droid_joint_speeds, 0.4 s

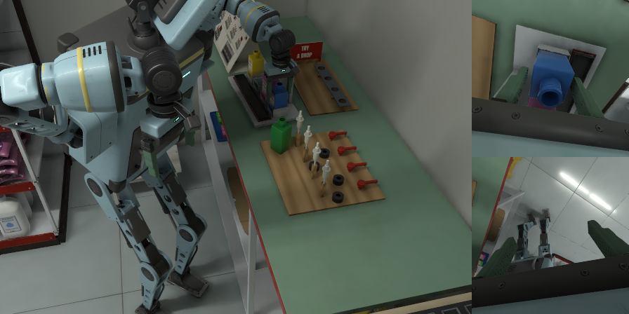R joints 1 137 47 113 -42 88 -131, 356 -244 429, 0 0 -100, 0 -100 0, 110. L joints 98 118 -97 132 83 -73 -24, 206 515 110, 1 -1 -100, -62 -79 0, 67. Torso joints 467. Base. Camera 888 -787 1091, -42 62 -67, 83 56 0

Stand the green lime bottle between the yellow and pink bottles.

[0.00, 0.00, 0.00, 0.00, 0.00, 0.00, 0.00, 0.00, 0.01, 0.02, 0.26, 0.07, 0.17, -0.21, -0.07, 0.39, 0.000, 0.000, 0.000, 0.000]
